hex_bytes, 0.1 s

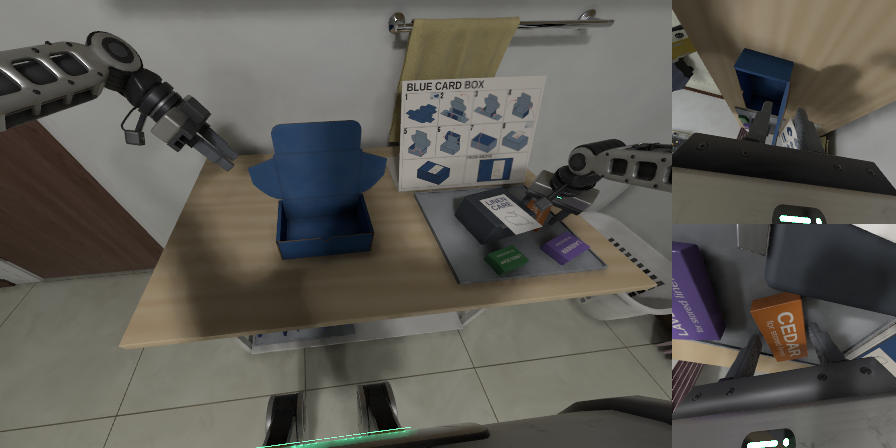R 546 445 430, 21 95 22, -71 0 70, 66. L -227 272 421, 57 82 0, -10 7 99, 33. Base. Head -6 49. Camera 473, 0 75 66, 100 0 0

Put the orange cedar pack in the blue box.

8008008008008008006AD800800800800800800B2B800800800800800
